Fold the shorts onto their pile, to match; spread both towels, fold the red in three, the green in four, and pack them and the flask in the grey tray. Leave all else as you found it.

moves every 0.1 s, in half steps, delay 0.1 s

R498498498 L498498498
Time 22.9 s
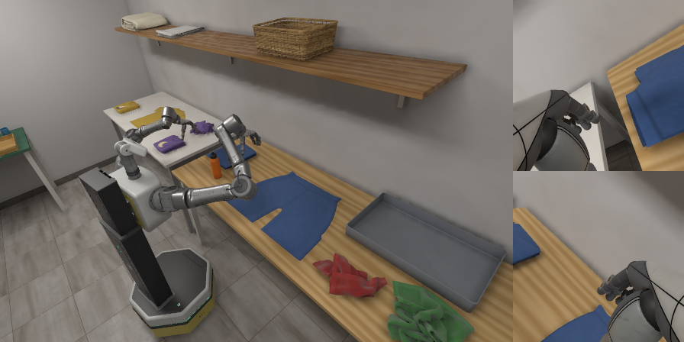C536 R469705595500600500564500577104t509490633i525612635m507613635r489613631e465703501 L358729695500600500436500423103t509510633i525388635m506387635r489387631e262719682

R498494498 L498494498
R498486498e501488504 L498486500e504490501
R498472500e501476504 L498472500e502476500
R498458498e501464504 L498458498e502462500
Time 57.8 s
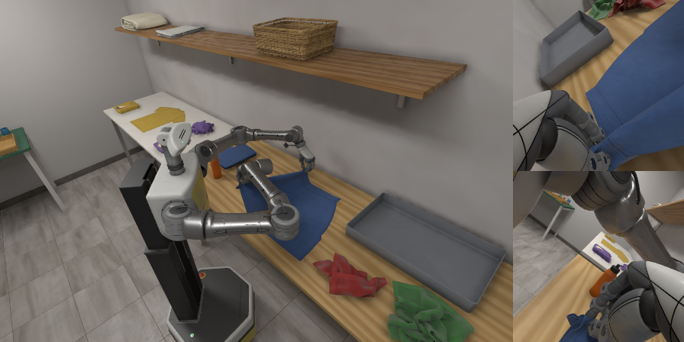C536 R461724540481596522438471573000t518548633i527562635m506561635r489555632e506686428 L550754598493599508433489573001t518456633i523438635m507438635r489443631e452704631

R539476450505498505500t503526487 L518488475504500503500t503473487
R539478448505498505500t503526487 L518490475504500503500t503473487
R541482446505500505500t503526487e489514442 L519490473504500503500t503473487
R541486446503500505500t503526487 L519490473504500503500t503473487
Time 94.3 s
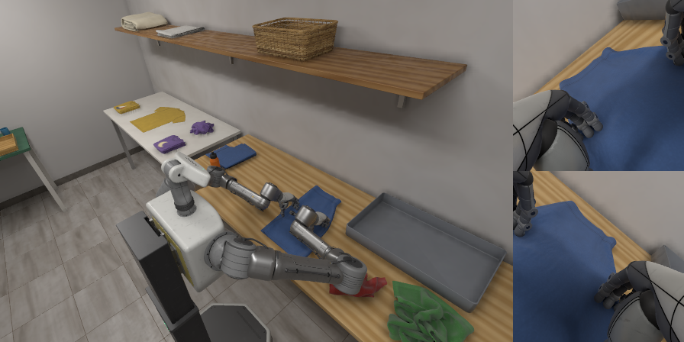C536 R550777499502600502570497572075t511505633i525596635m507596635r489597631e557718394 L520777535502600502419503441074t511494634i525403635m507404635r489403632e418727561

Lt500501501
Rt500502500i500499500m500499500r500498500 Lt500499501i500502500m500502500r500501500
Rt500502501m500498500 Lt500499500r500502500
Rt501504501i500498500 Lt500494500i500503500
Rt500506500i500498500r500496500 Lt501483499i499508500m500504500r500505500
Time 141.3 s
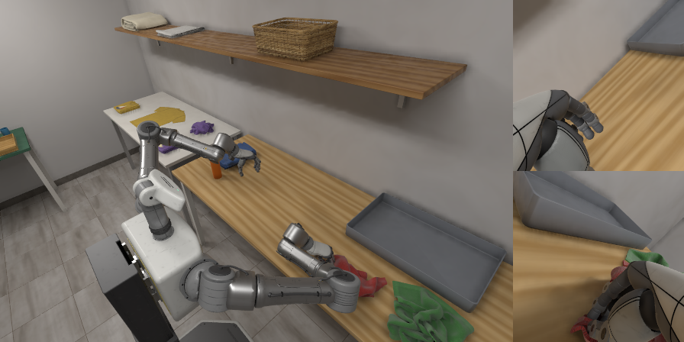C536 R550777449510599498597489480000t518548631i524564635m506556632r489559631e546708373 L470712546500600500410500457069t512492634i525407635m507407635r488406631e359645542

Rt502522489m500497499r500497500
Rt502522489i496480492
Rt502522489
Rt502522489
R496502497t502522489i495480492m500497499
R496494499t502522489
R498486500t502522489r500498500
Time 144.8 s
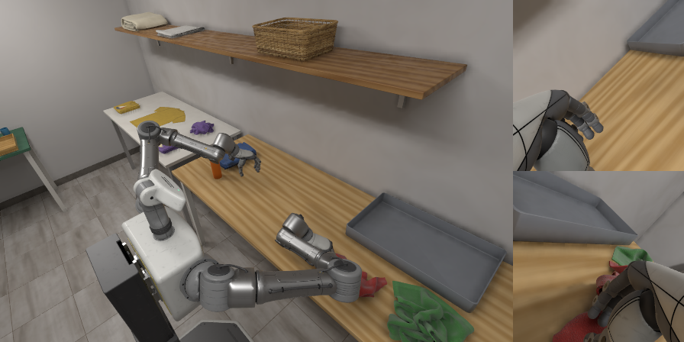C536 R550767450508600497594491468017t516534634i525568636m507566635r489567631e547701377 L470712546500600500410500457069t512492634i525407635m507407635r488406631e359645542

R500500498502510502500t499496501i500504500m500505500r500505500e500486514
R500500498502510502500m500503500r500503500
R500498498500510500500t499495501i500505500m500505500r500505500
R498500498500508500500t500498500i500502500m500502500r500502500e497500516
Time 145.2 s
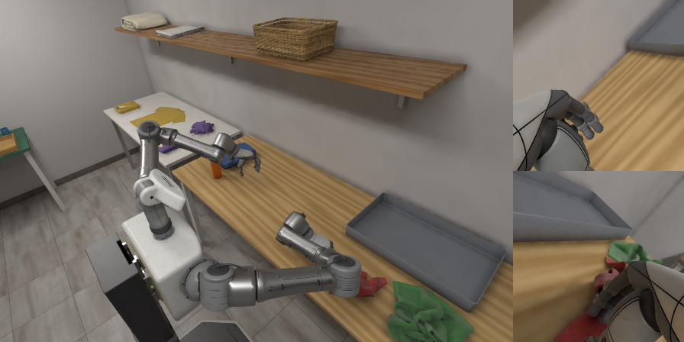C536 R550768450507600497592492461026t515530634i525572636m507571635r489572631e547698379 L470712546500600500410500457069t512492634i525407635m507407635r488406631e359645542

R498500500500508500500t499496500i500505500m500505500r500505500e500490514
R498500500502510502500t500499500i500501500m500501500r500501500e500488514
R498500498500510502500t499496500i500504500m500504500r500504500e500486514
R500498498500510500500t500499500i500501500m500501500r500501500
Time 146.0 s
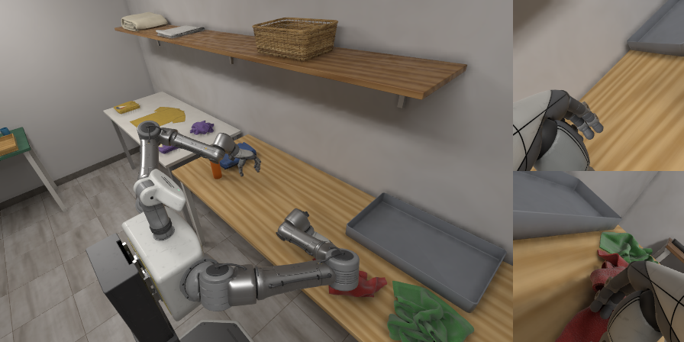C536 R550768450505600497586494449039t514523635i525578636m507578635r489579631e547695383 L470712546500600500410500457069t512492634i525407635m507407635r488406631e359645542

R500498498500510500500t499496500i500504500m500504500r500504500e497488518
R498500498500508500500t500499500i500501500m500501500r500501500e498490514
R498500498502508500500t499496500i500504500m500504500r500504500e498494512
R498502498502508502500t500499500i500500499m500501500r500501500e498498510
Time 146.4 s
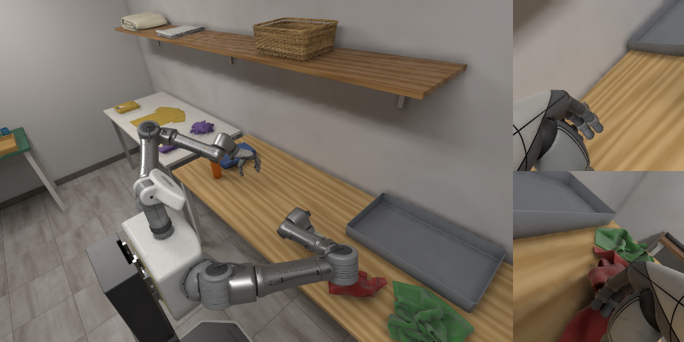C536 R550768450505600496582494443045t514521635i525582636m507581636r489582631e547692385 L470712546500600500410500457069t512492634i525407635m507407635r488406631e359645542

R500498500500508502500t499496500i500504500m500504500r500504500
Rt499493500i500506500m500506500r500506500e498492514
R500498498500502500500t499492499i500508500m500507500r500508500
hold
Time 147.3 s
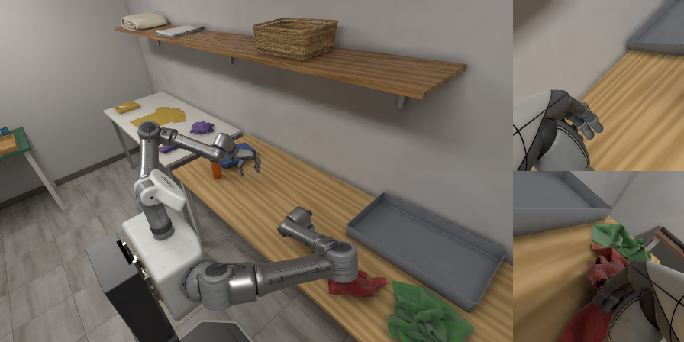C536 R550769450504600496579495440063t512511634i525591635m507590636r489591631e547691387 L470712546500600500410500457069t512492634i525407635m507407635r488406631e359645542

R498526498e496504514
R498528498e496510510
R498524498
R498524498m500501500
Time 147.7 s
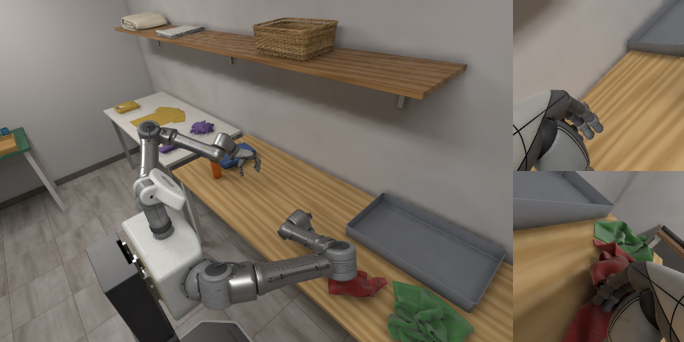C536 R549774450504600496579494439063t512511634i525591635m507590636r489592631e546691388 L470712546500600500410500457069t512492634i525407635m507407635r488406631e359645542

R500518498
R501516496r500499500
R501514496
hold
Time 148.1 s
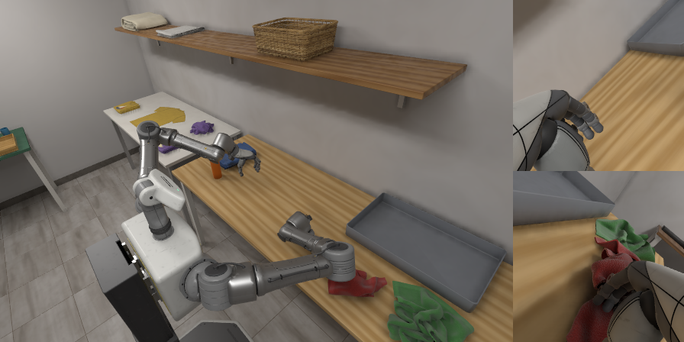C536 R550776450505600495579493440063t512511634i525591635m507590635r489592631e546693389 L470712546500600500410500457069t512492634i525407635m507407635r488406631e359645542

Rm500502500
Rr500498501
Rm500502501
Rt500502500i500499500m500501501r500496500
R501510496505500505500t500509500i500495500m500498501r500493500
R501510494t501519498i499490499m500495500
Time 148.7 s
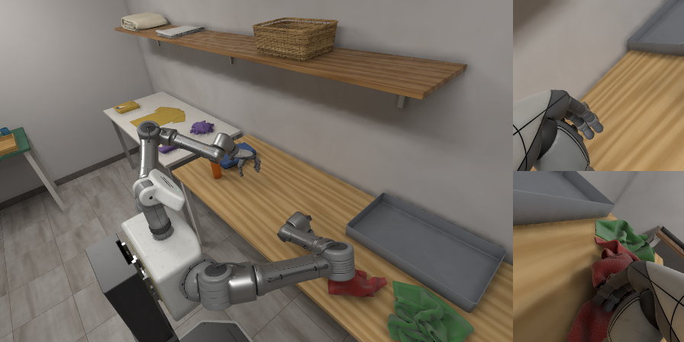C536 R550776450505600495579493440063t512511634i525591635m506590634r489592631e546694390 L470712546500600500410500457069t512492634i525407635m507407635r488406631e359645542

R503510494505500505500t502530494i499483498m500491499r500494500
R501510494t502530493i499481497m500489499r500493500
Rt500516496m500490500r500491500
R499510496t498503499i500494499
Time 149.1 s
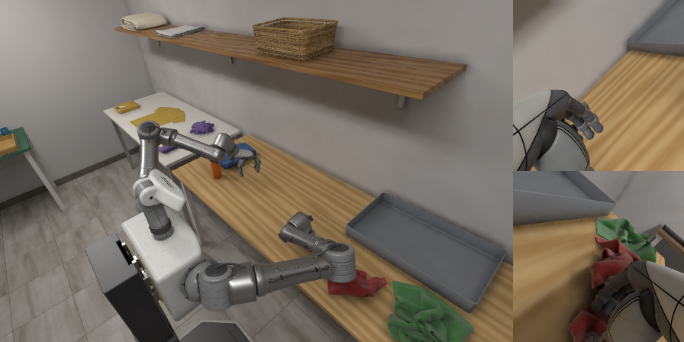C536 R550776450504600496579494439025t517539630i524576634m506583634r489586631e546694388 L470712546500600500410500457069t512492634i525407635m507407635r488406631e359645542

Rt496489504i500504502m500497501r500497500
R499510496t496481505i501509503m500499501
R499510496t496480504i501510502m500501501
R501510496502500500500t498489502i501507501m500498501r500497500
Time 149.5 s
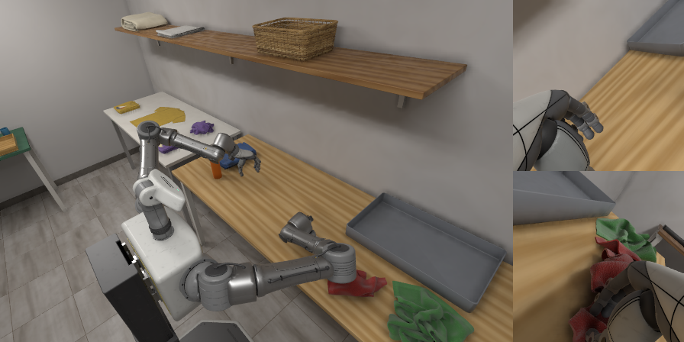C536 R551776450504600496579494440026t516534632i524573634m506580634r489582631e546694388 L470712546500600500410500457069t512492634i525407635m507407635r488406631e359645542

R501510496i501505501r500496500
R501510494t500501500i500500501r500497500
R501510494i500501500m500501501r500495500
R501510494t501511498i500495499m500499500r500494500
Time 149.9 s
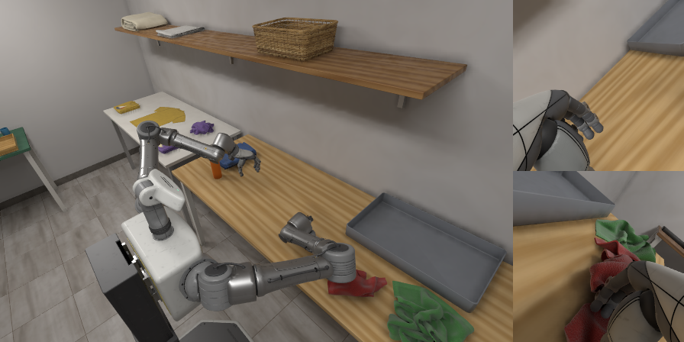C536 R551776449505600495579493440039t514523634i525578636m506579634r489581631e546694388 L470712546500600500410500457069t512492634i525407635m507407635r488406631e359645542

R501510494502500502500t502522494i499489497m500496499
Rt503531490i499483496m500493499
R501510496502500500500t502525491i499485496m500493499r500495500
R501510496t500515495i499490497m500492499r500494500
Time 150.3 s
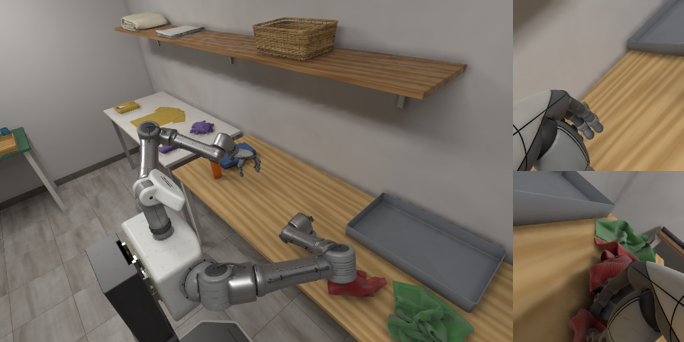C536 R552776449505600495580493440013t518543629i524568633m506576633r489577631e546694388 L470712546500600500410500457069t512492634i525407635m507407635r488406631e359645542

R499510496502500500500t499511496i499491497m500492499r500494500
R499510496t500511496i499489497m500492499r500494500
R501510496502500500500t500512495i499488496r500493500
Rt500510496i499488497r500495499
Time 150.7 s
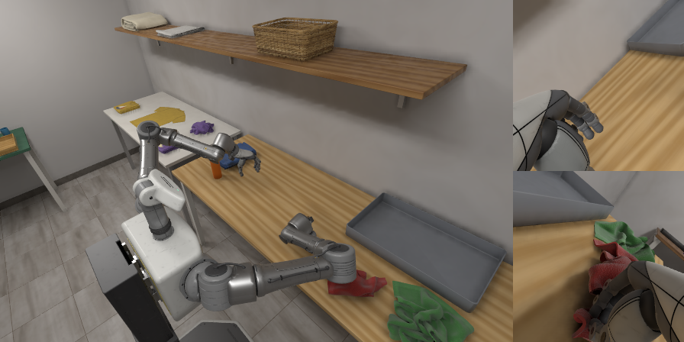C536 R552777448507600494580491440002t519549628i524566633m507569633r489573632e546694388 L470712546500600500410500457069t512492634i525407635m507407635r488406631e359645542

R498510498t499508497i499490497m500497500r500495499
Rt499505499i499492498
Rt499501501i499494499m500499501r499498500
Rt498497502i499496499m500500501
Rt498495502i500498500r500499500
Rt498495502m500501501r500499500
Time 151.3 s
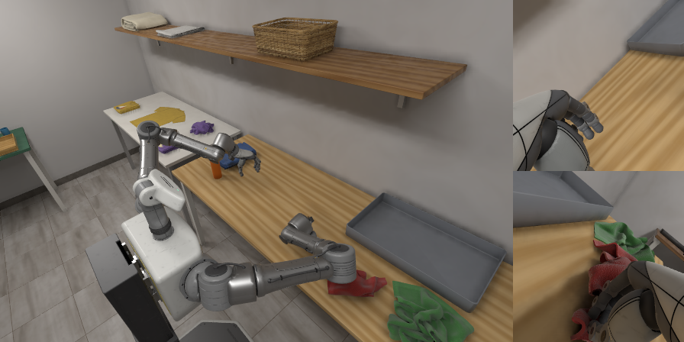C536 R552777448507600494580491440003t518547630i525565634m506567633r489571631e546694388 L470712546500600500410500457069t512492634i525407635m507407635r488406631e359645542

Rt498494502i500500501
Rt499495502
Rt499496501i500501500
Rt499497501i500501500r499500500
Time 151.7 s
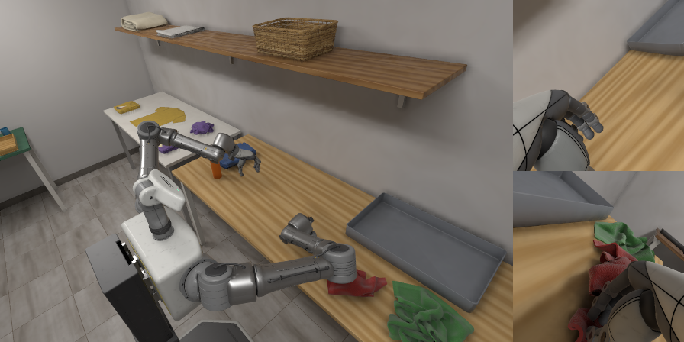C536 R552777448507600494580491440009t517540633i524564635m506567634r489571631e546694388 L470712546500600500410500457069t512492634i525407635m507407635r488406631e359645542

Rt499497501m500501502
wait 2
Ri500501500
hold
Rt500499500m500501501
R496502497t500498500i500502501
R496494497t499497500i500503501r500499500
R496484497t499493501i500507501m500505501r500502500
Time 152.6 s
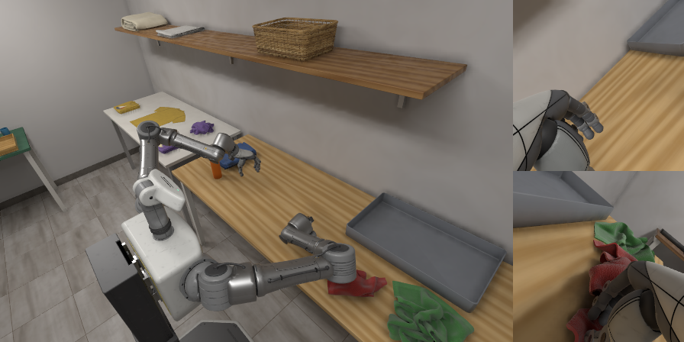C536 R552776449507600494580491440014t516537634i524565635m506568635r488571631e546694388 L470712546500600500410500457069t512492634i525407635m507407635r488406631e359645542

R496474497t499497500i501503500m500501500r500498500
R496474499500488500500t499495500i501505500m500505500r500502500
R496480499500476502500t500499500i501500500m500501500r500499500e503480492
R496484501500470502500t499496500i500504500m500504500r500504500e504478488
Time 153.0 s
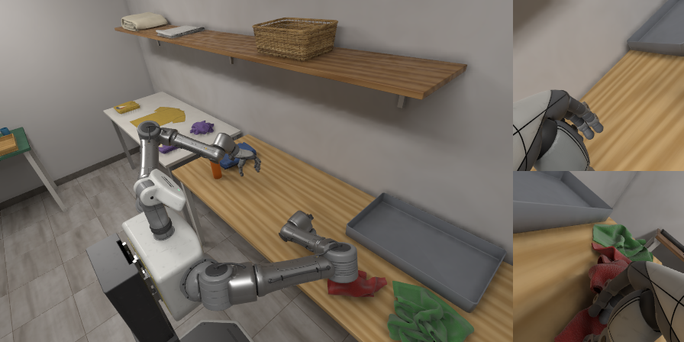C536 R552772449507600495581492442023t515532634i525570635m506570635r489571631e547691387 L470712546500600500410500457069t512492634i525407635m507407635r488406631e359645542

R496484501502468502500t500498500i500501500m500501500r500501500e505482485
R496486501502466502500t499495500i499505500m500504500r500505500e505484479
R496488501502468502500t500499500i500501500m500501500r500501500e505484481
R494488501502468502500t499496500i500504500m500504500r500504500
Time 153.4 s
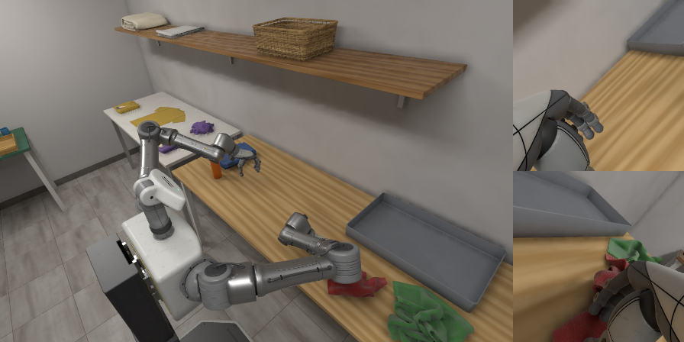C536 R551769449506600496592493462030t515528634i525574635m506574635r488574631e548687383 L470712546500600500410500457069t512492634i525407635m507407635r488406631e359645542

R494488501500468502500t500499500i500501500m500501500r500501500
R493488503500468500500t499496500i500504500m500504500r500504500
R493490503502468500500t500499500i500501500m500501500r500501500
R493490503502468502500t499496500i500504500m500504500r500504500
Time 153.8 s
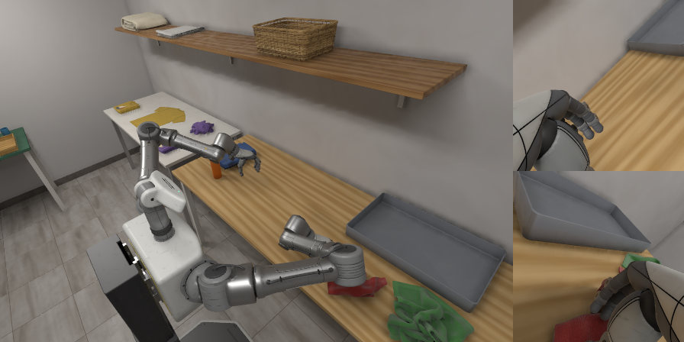C536 R550767450506600498599494484036t514525634i525577635m506577635r488577631e549684378 L470712546500600500410500457069t512492634i525407635m507407635r488406631e359646542

R492492501502468502500t500499500i500501500m500501500r500501500
R491494503500468502500t499496500i500504500m500504500r500504500e504488478
R491494503500468502500t500499500i500501500m500501500r500501500e501488480
R491494505502468502500t499496500i500504500m500504500r500504500e501484480
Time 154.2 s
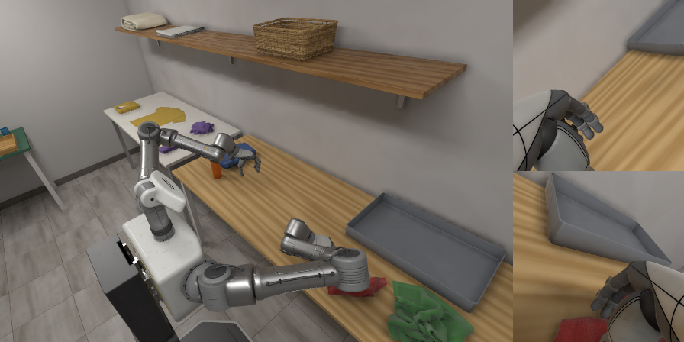C536 R548766451505600499600495507041t514522634i525580635m506580635r488580631e549682373 L470712546500600500410500457069t512492634i525407635m507407635r488406631e359646542

R491496503502468502500t500499500i500501500m500501500r500501500e502490474
R491496503502468502500t499496500i500503500m500504500r500504500
R489496504502468502500t500499500i500501500m500501500r500501500
R491498503502474500500t499496500i500504500m500503500r500504500
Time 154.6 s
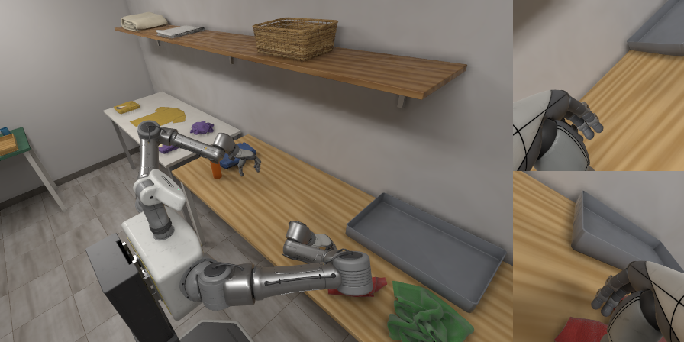C536 R547765453504600500595496530047t513519634i525583636m506583635r488583631e550679368 L471712546500600500410500457069t512492634i525407635m507407635r488406631e359645542

R494498501500482500500t499494500i500506500m500506500r500506500
R496498499500490500500t498490500i500509500m500509500r500509500
Rt498489500i500510500m500511500r500510500
Ri500508500m500508500r500508500
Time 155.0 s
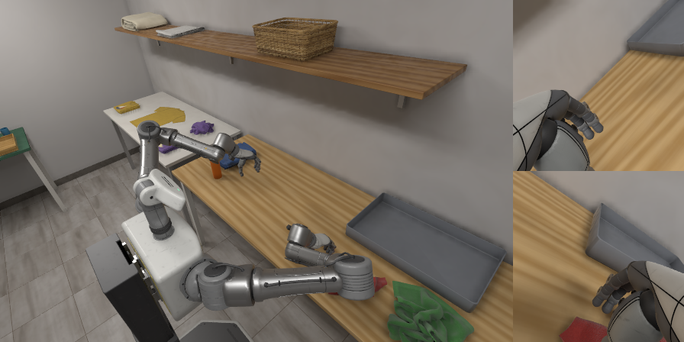C536 R545765453504600501590496544060t512513634i525589636m506590635r488590631e550679365 L471712546500600500410500457069t512492634i525407635m507407635r488406631e359645542

Rt499495499
hold
hold
R511514496500492502500
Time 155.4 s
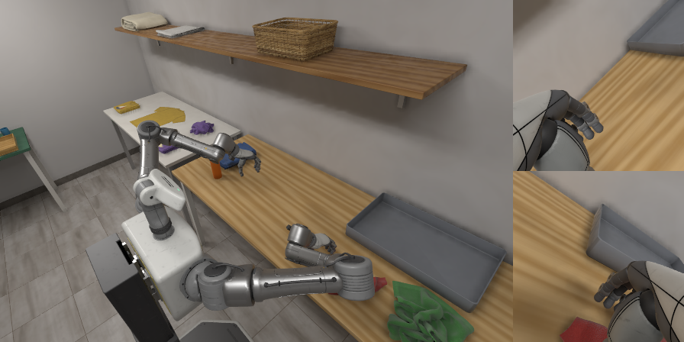C536 R545765453504600501590496544076t511505634i525597636m506597635r488598631e550679365 L471712546500600500410500457069t512492634i525407635m507407635r488406631e359645542

R519528495500482502500
R515540494
R505540497e501524506
R498536500
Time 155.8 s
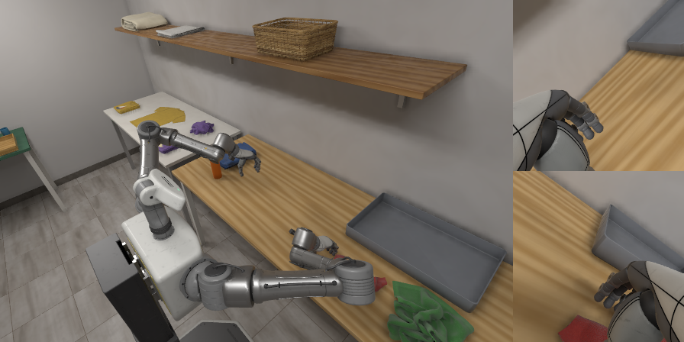C536 R548770453503600501586497551077t511504634i525597636m506597635r488598631e550681362 L471712546500600500410500457069t512492634i525407635m507407635r488406631e359645542

R498528500
R498524498
R498518498
R500512498
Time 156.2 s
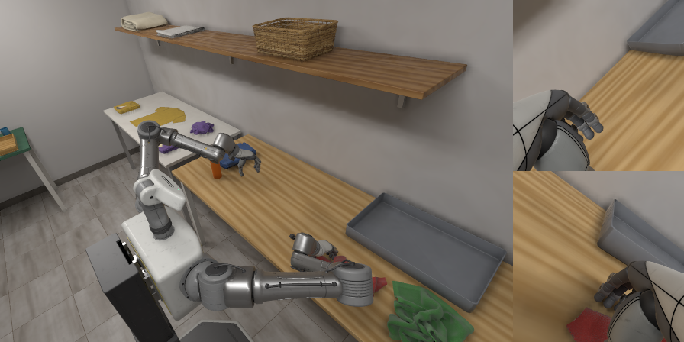C536 R548776453503600501586497551077t511504634i525597636m506597635r488598631e550685364 L470712546500600500410500457069t512492634i525407635m507407635r488406631e359645542

R498506498
R498504498
hold
hold
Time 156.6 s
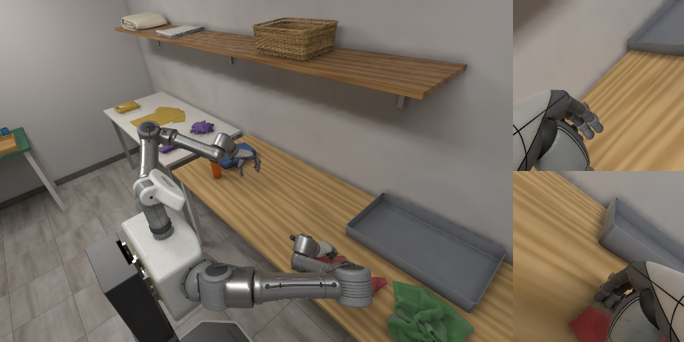C536 R548778453502600501586497551077t511504633i525597636m506597635r488598631e550687364 L470712546500600500410500457069t512492634i525407635m507407635r488406631e359645542

Rt500504501r500497500
Rt501509501i500497500m500498500r500494500
Rt501519500i499492500m500495500
Rt501523499i499490500m500494500
Rt502531496i499486499m500492499r500498500
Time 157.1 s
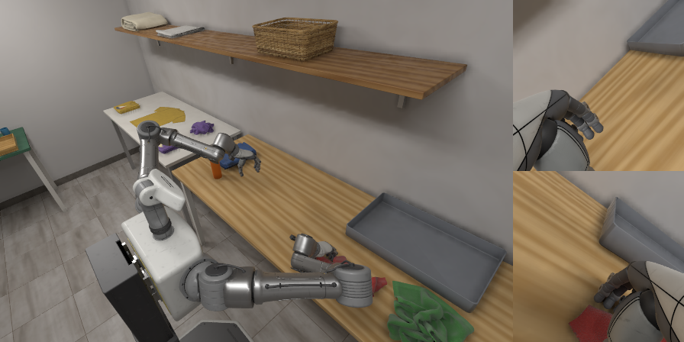C536 R548778453502600501586498551072t511506634i525594636m506596635r488593631e550686364 L470712546500600500410500457069t512492634i525407635m507407635r488406631e359645542

Rt502527495i499486499m500490499r500495500
Rt501515497i500490499m500490499r500492500
R498502498502498498500t499503500m500492500r500492500
Rt497494502i501499500m500498500r500496500
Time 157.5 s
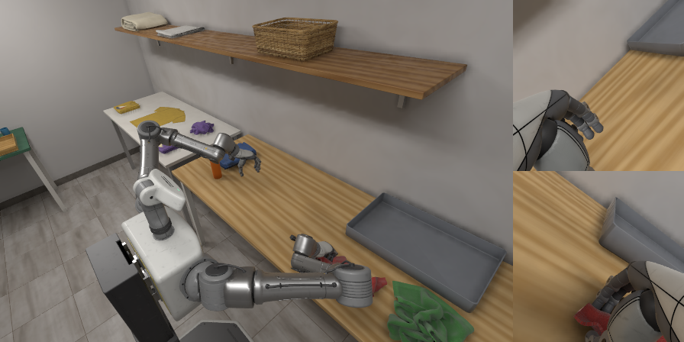C536 R548778453503600501586497551029t517537630i524580635m506584634r488588631e550687364 L471712546500600500410500457069t512492634i525407635m507407635r488406631e359645542

Rt497488503i501501501m500500501r500498500
Rt497482503i501507501m500504501r500502500
Rt497486503i500502501m500499501r500498500
Rt497484502i500503500m500501500r500501500
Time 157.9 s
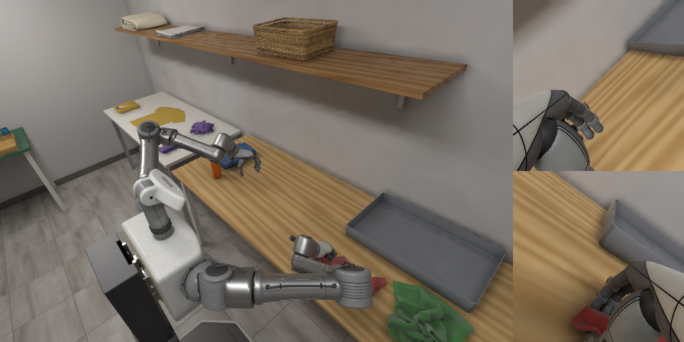C536 R548778453503600502586496551035t515530632i525580635m506582635r488584631e550687364 L470712546500600500410500457069t512492634i525407635m507407635r488406631e359645542

R497504495500500498500i500499500m500498500r500498500
Rt498487501
Rt499495501i500497500m500498500r500498500
Rt500501500m500499500r500495500
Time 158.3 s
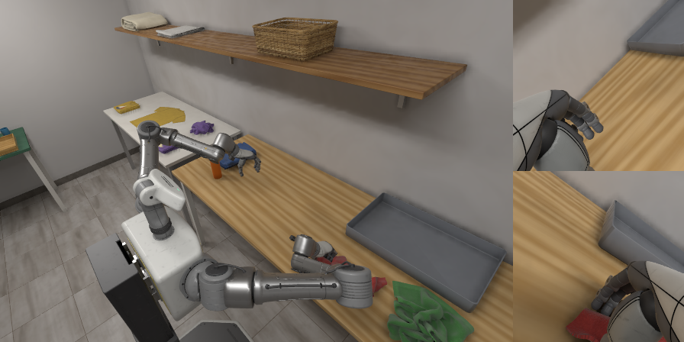C536 R548777453504600502586496551044t514522634i525582636m506582635r488583632e550687364 L470712546500600500410500457069t512492634i525407635m507407635r488406631e359645542

Rt501510499i499494499m500498499r500494500
R497506495500500498500t502520496i499490498m500495499r500494500
R498506498t503529492i499485496m500492498
Rt502528491i499485496m500491498r500497500
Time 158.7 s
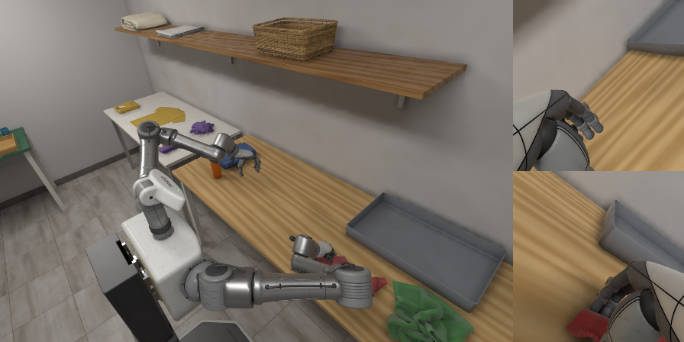C536 R548778453504600502586496551033t515528633i524575635m506579635r488577632e549687363 L470712546500600500410500457069t512492634i525407635m507407635r488406631e359645542

Rt500516495m500492499r500495500
R496500497502500498500t499506499i500494500r500494500
Rt499503500r500494500
R498500498500500498500t499502500i500495500m500496500r500495500
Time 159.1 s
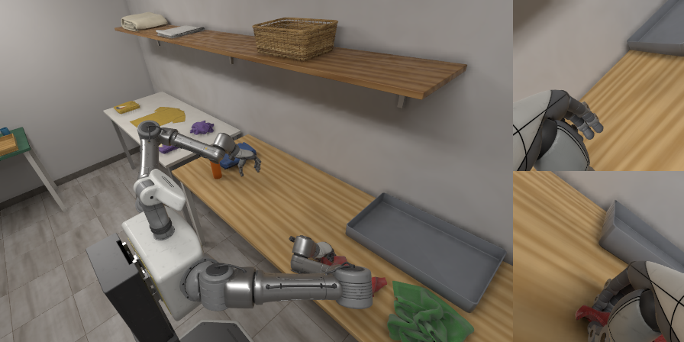C536 R548778453505600503586494551007t518546629i524567633m506571634r488572632e549688364 L471712546500600500410500457069t512492634i525407635m507407635r488406631e359645542

R498502498500500498500t499501500r500496500
Rt499500501i500497500r500497500
Rt498498501i500498500m500498500r500497500
R498502498500500500500t498496502i500499500m500499500
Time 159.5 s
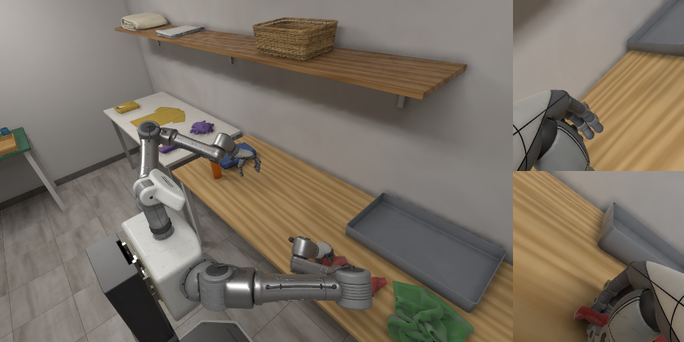C536 R548778453506600503586493551008t518544631i524566634m506569634r488567632e549688363 L470712546500600500410500457069t512492634i525407635m507407635r488406631e359645542

Rt498495502r500497499
Rt498494502i500501500m500499500
R498504498500500500500
Rt498493502r500499500
hold
Rt499494502i500499500
Rt499501500i500495499m500498499
Rt500509497i499491497m500495498
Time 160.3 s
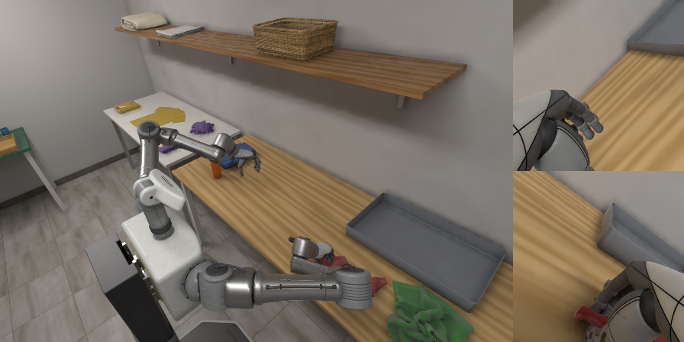C536 R548778453507600504586492551010t517542632i525568635m506569635r488564631e549689363 L470712546500600500410500457069t512492634i525407635m507407635r488406631e359645542

Rt501513495i499489496m500494498
Rt501516493i499488496m500494498
Rt502520491i498486495m500493497
Rt502521491m500492497r500499500
Rt502521490i498486495
Rt502522490r500498500
Rt502522490i498485494m499492497
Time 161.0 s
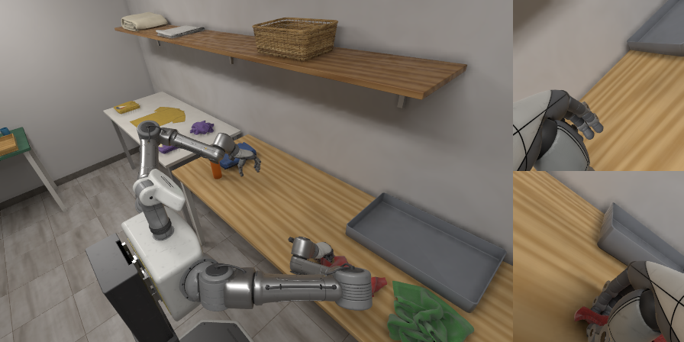C536 R548778453506600504586492551005t518545631i525564634m507567634r488564632e549689363 L470712546500600500410500457069t512492634i525407635m507407635r488406631e359645542

Rt502522490
Rt502522490m499491497
Rt502522490
Rt502522490r500498499
Rt502522490
Rt502523490
Rt502523490
Rt502523490i498484495
R498502498t502523489i498484494
R500496498t502523489i498483494m500491496r500498500
R500488498t502523489m500490496
R500474498500500502500t502523489e501478504
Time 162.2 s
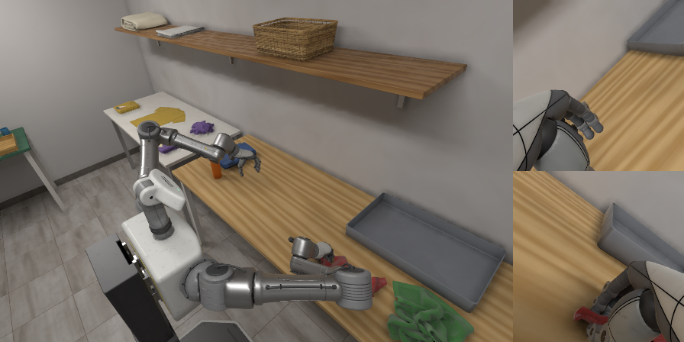C536 R548778453506600504586493551004t518545632i524564635m506566635r488562632e549688363 L471712546500600500410500457069t512492634i525407635m507407635r488406631e359645542

R498464498497500504500t502524489
R498460498t502524489i498483493r500498500
R500460500497500504500t502524488
R500462498t502524488
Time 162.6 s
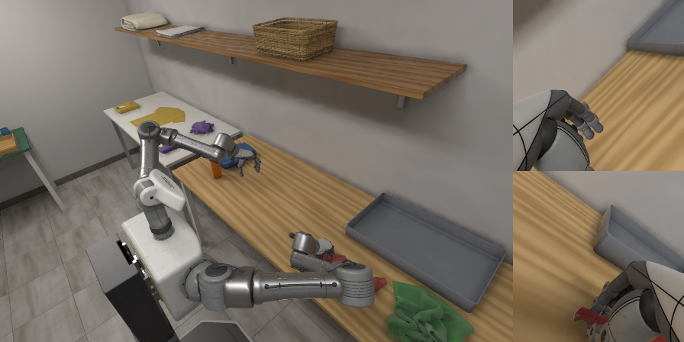C536 R548771453505600502586495551004t518545632i525564635m507566635r488562632e550683362 L470712546500600500410500457069t512492634i525407635m507407635r488406631e359645542

R500460498499500504500t502524488
R500460498t502524488
R500460498498500502500t502524488e497466504
R498462498497500504500t502524488
